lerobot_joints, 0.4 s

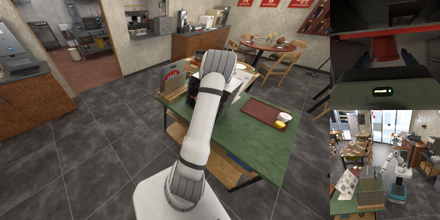R joints 45 34 117 -137 41 -22, 446 -524 159, 24 -87 -43, 96 26 0, 93. Torso joints 479. Base. Head -25 45. Camera -3 115 713, 64 -30 -71, -42 -91 0
{"j1.pos": 44.8, "j2.pos": 34.0, "j3.pos": 117.0, "j4.pos": -136.6, "j5.pos": 40.9, "j6.pos": -21.8, "grip.pos": 85, "t1.pos": 479.3, "forward.pos": 0.0, "left.pos": 0.0, "turn_left.pos": 0.0, "pan.pos": -25.1, "tilt.pos": 44.9}

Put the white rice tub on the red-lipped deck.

{"j1.pos": 43.8, "j2.pos": 32.4, "j3.pos": 119.5, "j4.pos": -136.1, "j5.pos": 41.9, "j6.pos": -21.0, "grip.pos": 85, "t1.pos": 479.4, "forward.pos": 0.0, "left.pos": 0.0, "turn_left.pos": 0.0, "pan.pos": -24.9, "tilt.pos": 45.0}
